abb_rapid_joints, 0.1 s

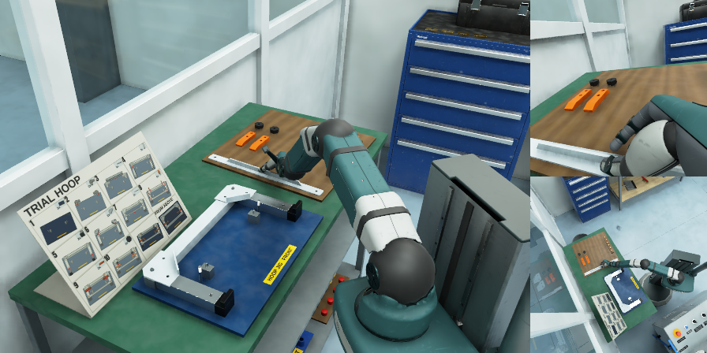R joints 93 70 67 -17 64, 56 -802 857, 51 -59 -63, -75 -66 0, 3, tips 15 34 125, 16 60 125, 7 43 74. Torso joints 647. Base. Camera 484 531 1746, -26 -79 -55, -95 30 1
MoveAbsJ [92.9,69.9,67.4,-17.2,64.3], vmax, fine, tool0;
g_MoveTo 3.0;
Set_thumb [15.1,33.7,124.7];
Set_index [15.9,60.2,125.3];
Set_middle [6.5,43.4,74.1];
Set_torso [647.3];
Set_base [0.0,0.0,0.0];

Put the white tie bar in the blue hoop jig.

MoveAbsJ [92.9,71.3,66.5,-17.7,64.4], vmax, fine, tool0;
Set_thumb [15.2,33.8,124.7];
Set_index [16.0,59.7,125.3];
Set_middle [6.5,43.4,74.2];
